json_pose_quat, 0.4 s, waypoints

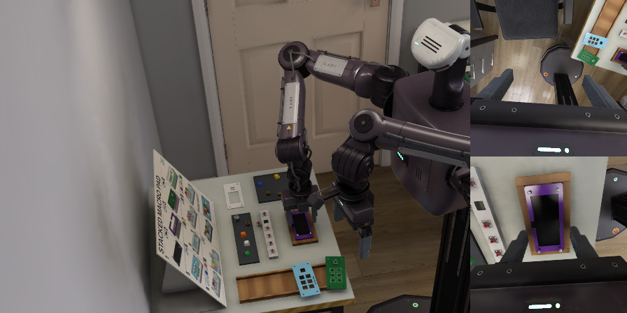R 341 -243 47, 0 0 -100, -98 22 0, 66. L 403 192 442, 0 0 -100, 0 -100 0, 110. Base. Camera 877 1077 1532, -20 -74 -65, -94 33 -9
{"right": {"position": [0.341, -0.243, 0.047], "rotation": [0.000, 0.625, -0.780, -0.002], "gripper": 0.066}, "left": {"position": [0.403, 0.192, 0.442], "rotation": [0.000, -1.000, 0.000, 0.001], "gripper": 0.110}, "base": [0.000, 0.000, 0.000]}

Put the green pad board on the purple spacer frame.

{"right": {"position": [0.334, -0.153, 0.078], "rotation": [0.001, 0.593, -0.805, 0.001]}, "left": {"position": [0.403, 0.193, 0.442], "rotation": [0.000, -1.000, 0.000, 0.000]}}
